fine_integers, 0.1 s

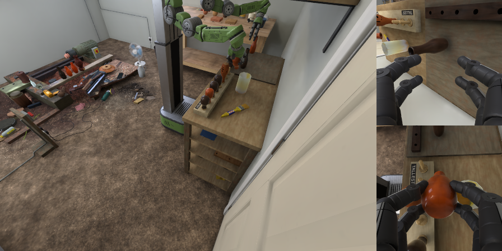R 520 -166 1036, 0 64 -77, 100 0 0, 28, tips 19 -22 146, 18 22 146, -18 24 146, -18 -23 146. L 508 330 1021, 2 -63 -77, -4 77 -63, 53, tips 18 34 146, 18 -35 147, -18 -35 146, -18 35 146. Base. Camera 721 -1198 1514, -31 59 -75, 88 48 1
52011,-16618,103577,-18188,-18248,-6548,2809,1942,-2181,14564,1842,2228,14578,-1842,2352,14591,-1842,-2300,14591,50794,33036,102116,-619,29549,-10564,5277,1800,3416,14619,1842,-3461,14651,-1842,-3468,14636,-1842,3459,14627,0,0,0

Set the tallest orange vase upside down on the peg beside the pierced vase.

51738,-18454,103025,-19230,-19270,-5134,1334,1829,68,13583,1842,-1090,12981,-1842,-1073,12982,-1842,1082,12989,51032,38019,101436,-722,30375,-8020,5228,1796,3414,14618,1842,-3433,14647,-1842,-3440,14632,-1842,3429,14623,4,-11,3
